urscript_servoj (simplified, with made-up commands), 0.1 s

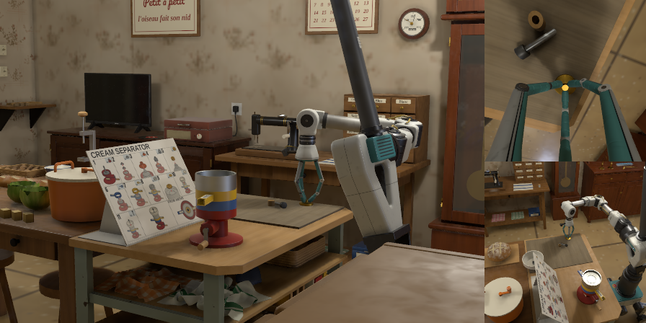R joints 118 85 -94 107 -87 97 -58, 490 -422 30, 0 0 -100, -17 -99 0, 13, tips 0 -13 199, 11 6 200, -12 7 200. Torso joints 146. Base. Camera -628 1770 526, 53 -83 -14, -84 -54 1
servoj([2.0602, 1.4772, -1.6378, 1.8660, -1.5247, 1.6878, -1.0072])
rq_move(235)
set_thumb([0.000, -0.013, 0.199])
set_index([0.011, 0.006, 0.200])
set_middle([-0.012, 0.007, 0.200])
set_torso([0.146])
set_base([0.000, 0.000, 0.0000])

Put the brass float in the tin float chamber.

rq_move(255)
set_thumb([0.000, -0.007, 0.199])
set_index([0.006, 0.004, 0.198])
set_middle([-0.007, 0.005, 0.198])
set_base([0.000, 0.000, -0.0001])
